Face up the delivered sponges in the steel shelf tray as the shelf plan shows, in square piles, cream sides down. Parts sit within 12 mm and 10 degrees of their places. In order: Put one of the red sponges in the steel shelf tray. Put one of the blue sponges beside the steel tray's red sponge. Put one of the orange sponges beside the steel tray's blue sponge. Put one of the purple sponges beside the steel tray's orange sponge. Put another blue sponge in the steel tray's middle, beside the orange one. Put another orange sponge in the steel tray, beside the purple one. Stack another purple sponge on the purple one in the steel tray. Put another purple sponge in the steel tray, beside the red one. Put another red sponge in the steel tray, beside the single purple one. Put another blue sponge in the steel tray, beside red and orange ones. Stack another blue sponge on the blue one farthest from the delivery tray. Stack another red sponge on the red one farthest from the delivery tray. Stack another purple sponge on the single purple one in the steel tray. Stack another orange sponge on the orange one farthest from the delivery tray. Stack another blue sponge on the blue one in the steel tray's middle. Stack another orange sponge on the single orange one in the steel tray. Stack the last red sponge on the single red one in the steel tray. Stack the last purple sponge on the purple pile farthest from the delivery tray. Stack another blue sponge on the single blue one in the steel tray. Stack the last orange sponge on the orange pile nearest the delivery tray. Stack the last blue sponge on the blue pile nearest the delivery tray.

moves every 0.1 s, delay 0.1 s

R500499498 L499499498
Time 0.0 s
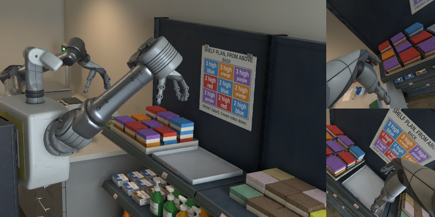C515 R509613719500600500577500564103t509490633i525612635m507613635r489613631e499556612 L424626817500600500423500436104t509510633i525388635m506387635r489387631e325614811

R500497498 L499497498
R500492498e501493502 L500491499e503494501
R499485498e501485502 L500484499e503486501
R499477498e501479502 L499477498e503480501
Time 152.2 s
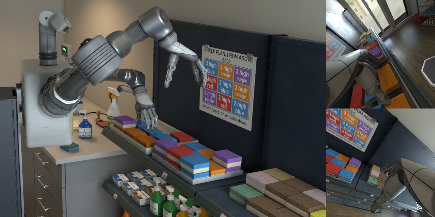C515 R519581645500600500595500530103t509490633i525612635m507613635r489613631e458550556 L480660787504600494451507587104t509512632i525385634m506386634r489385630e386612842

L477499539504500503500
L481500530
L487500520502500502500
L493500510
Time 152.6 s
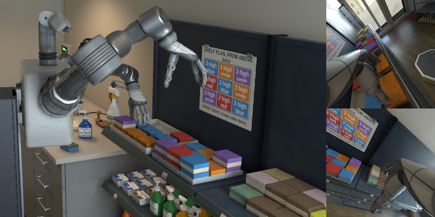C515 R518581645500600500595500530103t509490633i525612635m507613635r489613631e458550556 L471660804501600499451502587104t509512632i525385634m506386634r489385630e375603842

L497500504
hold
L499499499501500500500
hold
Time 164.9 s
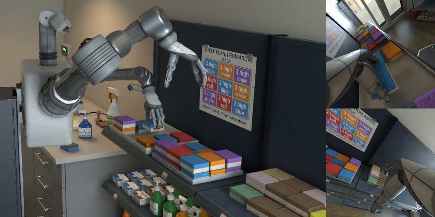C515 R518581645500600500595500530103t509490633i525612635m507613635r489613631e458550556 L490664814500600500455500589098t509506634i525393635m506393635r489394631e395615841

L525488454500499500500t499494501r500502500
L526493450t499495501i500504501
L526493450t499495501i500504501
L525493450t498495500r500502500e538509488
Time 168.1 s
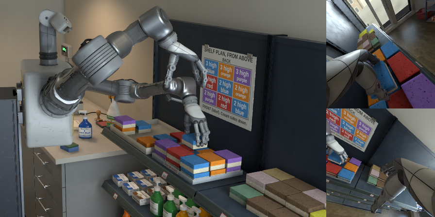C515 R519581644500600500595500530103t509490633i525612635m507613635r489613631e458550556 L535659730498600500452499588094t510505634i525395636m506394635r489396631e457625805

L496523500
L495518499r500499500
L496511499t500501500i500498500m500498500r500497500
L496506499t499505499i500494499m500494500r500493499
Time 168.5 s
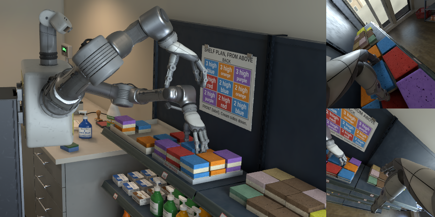C515 R519581644500600500595500530103t509490633i525612635m507613635r489613631e458550556 L534667730497600500452498588094t510505634i525395636m506394635r489396631e456630805

L497502500t499507498i500492498m500491499r500490499
Li500493498
L498499502i500496499
L498499502499500499500
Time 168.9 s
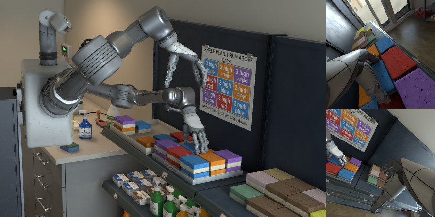C515 R519581644500600500595500530103t509490633i525612635m507613635r489613631e458550556 L534669730498600500452499588104t509511632i525386634m506386634r489386631e455631805

L497496503495500496500t500501500
L497492503490499493500
L497490504487499491500
L498491503487499491500
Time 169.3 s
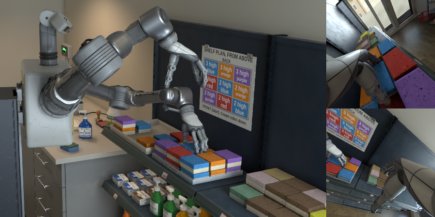C515 R519581644500600500595500530103t509490633i525612635m507613635r489613631e458550556 L533667730502600494452507588104t508512632i525385634m506385634r489385630e452634807

L501495498
L503498493497500498500
L504499490
L504499491
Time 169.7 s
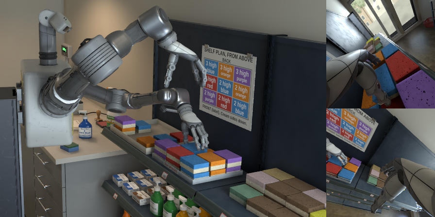C515 R518581645500600500595500530103t509490633i525612635m507613635r489613631e458550556 L535665729510598482453521586104t508513632i525385634m506385634r489385630e448638808

L502499494
L500497498
L498492501
L496486504
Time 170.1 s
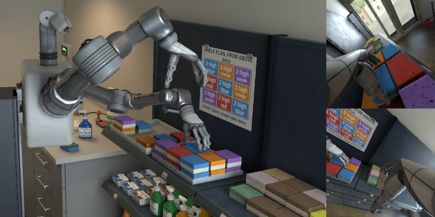C515 R519581644500600500595500530103t509490633i525612635m507613635r489613631e458550556 L536664726510598482453521586104t508513632i525385634m506385634r489385630e450638806

L489484510
L481485517501500501500
L471491528503500502500
L463497536504500503500
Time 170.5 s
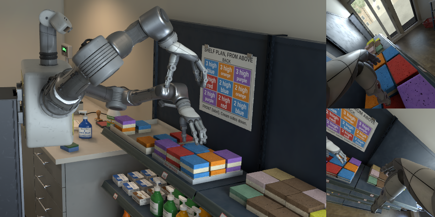C515 R519581644500600500595500530103t509490633i525612635m507613635r489613631e458550556 L531659731510598483452520586104t508512632i525385634m506385634r489385630e447635810

L459501540504500503500
L458502540504500503500
L458503540504500503500
L458503540504500503500
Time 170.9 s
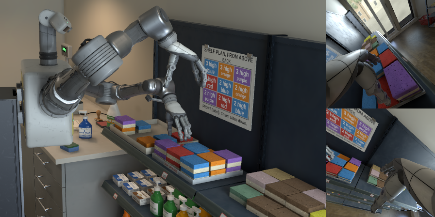C515 R518581645500600500595500530103t509490633i525612635m507613635r489613631e458550556 L515659747507599489452513587104t508512632i525385634m506385634r489385630e433632823

L458502540504500504500
L458502540505500504500
L458503539505500504500
L460504538504500503500e457477518
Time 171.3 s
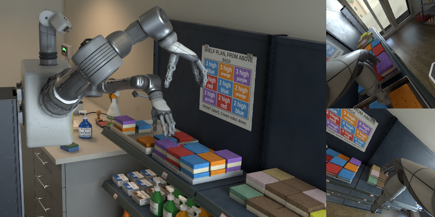C515 R519581645500600500595500530103t509490633i525612635m507613635r489613631e458550556 L499660764504600495451506587104t508512632i525385634m506385634r489385630e415627834

L465509534503500503500
L472514527503500503500
L483516516
L492514507
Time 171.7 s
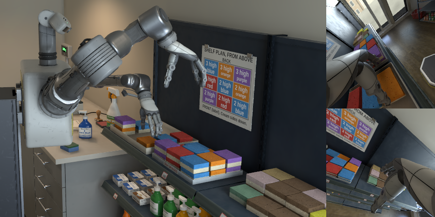C515 R518581645500600500595500530103t509490633i525612635m507613635r489613631e458550556 L486665777501600500451501587104t508512632i525385634m506385634r489385630e399619840

L498508501
hold
hold
hold
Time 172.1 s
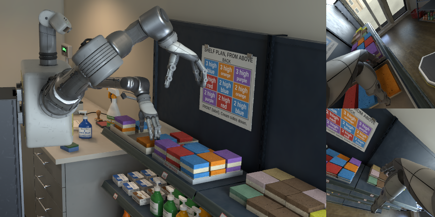C515 R519581645500600500595500530103t509490633i525612635m507613635r489613631e458550556 L485668778500600500451500587104t508512632i525385634m506385634r489385630e396620840

L498508500
L499517500500499500500t500498501i500502501m500502501r500501501
L500522500t500497501m500501500r500502501
L499521500t500493502i500504501m500502500r500506501
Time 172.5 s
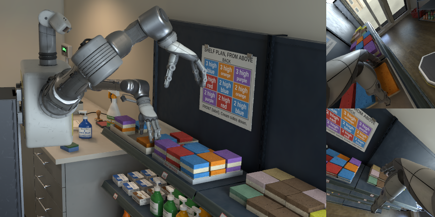C515 R518581645500600500595500530103t509490633i525612635m507613635r489613631e458550556 L485672778500600500450500587104t509512632i525386634m506386635r489386631e396622839

L499514500t500497501i500503501m500502501r500503500
L499508500t500497501i500504501m500504501r500504500
Lt500502499i500498499
L498503499t500499500i499500500m500501500r500503500
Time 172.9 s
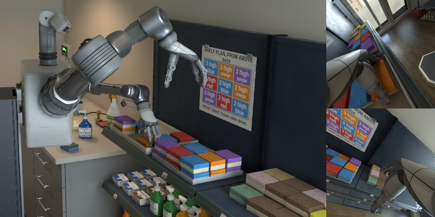C515 R518581645500600500595500530103t509490633i525612635m507613635r489613631e458550556 L485677778500600500450500587104t509510633i525388635m506389635r489390631e396625838

Lt500494502i500502501r500501500
L499500500t500492502i500505501m500501500
L499493500t500490502i500508502m500503500
L499483500t500491502r500501500
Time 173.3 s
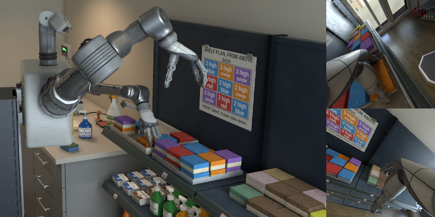C515 R519581645500600500595500530103t509490633i525612635m507613635r489613631e458550556 L485678778500600500450500587104t509509633i525388635m506390635r489391631e396626838

L499467499t500493502i500505502r500502500
L501456498t499494502
L511455492t499494501r500502501
L523462486t499493502
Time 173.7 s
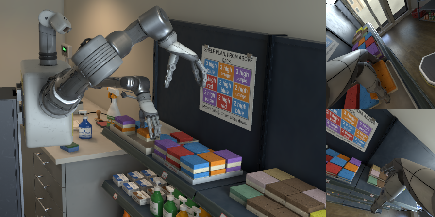C515 R519581645500600500595500530103t509490633i525612635m507613635r489613631e458550556 L485667778500600500450500587102t509508634i525388635m506392635r489392631e397620840

L536475478500500500500t499494501r500501500
L546486473t499495501
L550492471t499495501
L551493470t499494501i499505501m500501500r500501500
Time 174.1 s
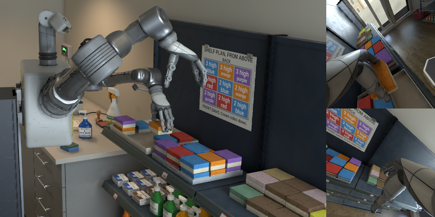C515 R519581645500600500595500530103t509490633i525612635m507613635r489613631e458550557 L499656770500600500450500587099t509506634i525389635m506393635r489394631e414620836

L550493469500501499500t499494501
L549493470t499494501
L549494470t499495501i500504501m500501500
L550494470t498495500
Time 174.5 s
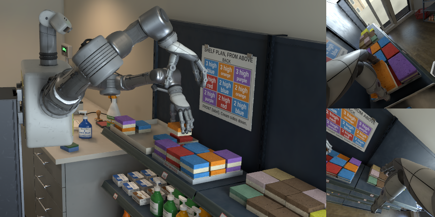C515 R519581644500600500595500530103t509490633i525612635m507613635r489613631e458550556 L522653756499600500451500587095t510504635i525392636m506393635r489394631e437622825

L551494470t498496500m500501500
L550496471t498496500m500501500
L544501474t498496500i500504500m500502500r500501500
L536507479500501498500t498496500
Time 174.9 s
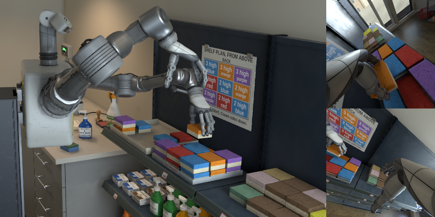C515 R519581644500600500595500530103t509490633i525612635m507613635r489613631e458550556 L543651743499600500451499587093t510503634i525393636m506394635r489394631e456619809

L521511488t498498500i500502500m500501500
L509512496t497498500m500501500
L501508501t498499500
Lt498499500
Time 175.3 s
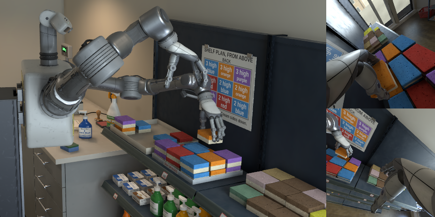C515 R519581644500600500595500530103t509490633i525612635m507613635r489613631e458550556 L552655738500600500452500588091t510502634i525394636m506395635r489395631e464619800

L498500501t498500500i500500499
Lt499500500
Lt499500500i500499500
hold
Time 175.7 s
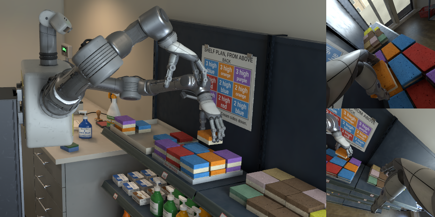C515 R519581644500600500595500530103t509490633i525612635m507613635r489613631e458550556 L552656738500600500452500588092t510503634i525395635m506395635r489395631e464620799

L498502501
L499507503500499501500
L499514503
L499521502
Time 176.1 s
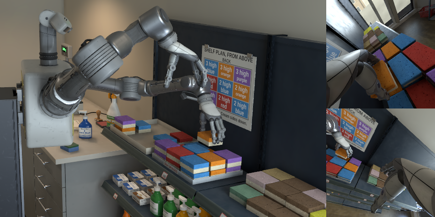C515 R519581644500600500595500530103t509490633i525612635m507613635r489613631e458550556 L552658739499600500451500587093t510503634i525393636m506395635r489395631e464621799

L498523500
L496521499
L495515498
L496509499
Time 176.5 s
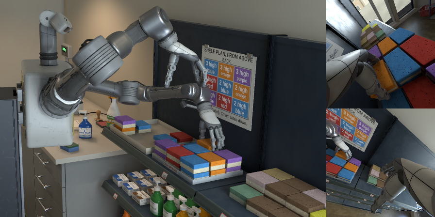C515 R519581644500600500595500530103t509490633i525612635m507613635r489613631e458550556 L551667739499600500451499587093t510503634i525393636m506395635r489395631e463625798

L496504500t500501500i500499500m500499500r500499500
hold
L498500501499500500500t500502500i500498500m500498500r500498500
L498499502i500498500m500498500r500498500
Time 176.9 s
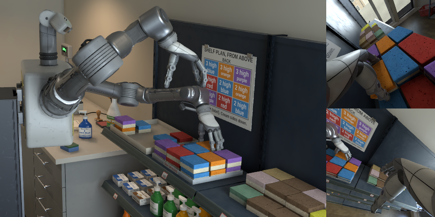C515 R519581644500600500595500530103t509490633i525612635m507613635r489613631e458550556 L551669738499600500451500587095t510505634i525392636m506394635r489394631e462627798

L498497503497500498500t499505499i500495499m500495500r500494500
L497493503493500495500t499507498i500493498m500492499r500492499
L497490503489500493500t499507497i499494497r500493499
L497489503488500492500t500503499i499498499
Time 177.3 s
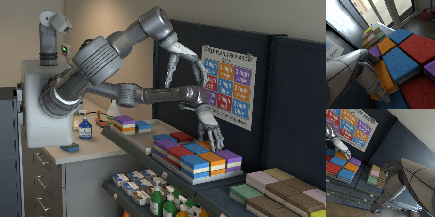C515 R519581644500600500595500530103t509490633i525612635m507613635r489613631e458550556 L551667739503600493451508587104t509511633i525385634m506388635r489387631e460629800

L499492499490500493500i500501500
L503496492
L504498489t500499500
L503498492
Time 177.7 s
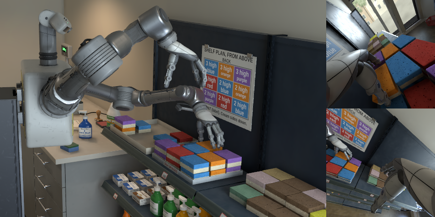C515 R518581645500600500595500530103t509490633i525612635m507613635r489613631e458550556 L552665737511598482453521586104t508513632i525390636m506386634r489385631e456633802

L500495498e504494499
L498489502i500495498
L494486509
L489489517501501500500
